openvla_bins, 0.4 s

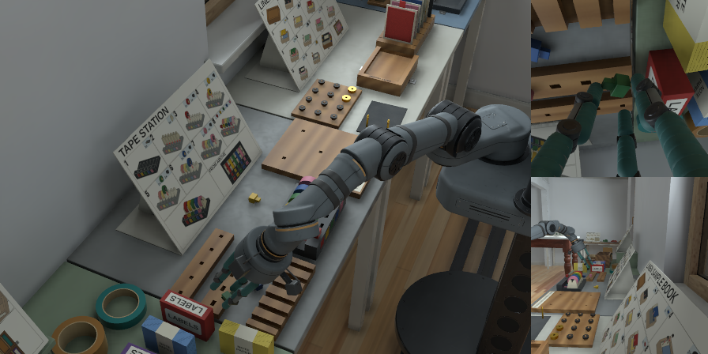R -83 241 1459, -47 54 70, 14 83 -54, 38. Base. Camera 1232, -1 -74 -67

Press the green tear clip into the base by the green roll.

155 75 146 128 163 160 24 128 128 128
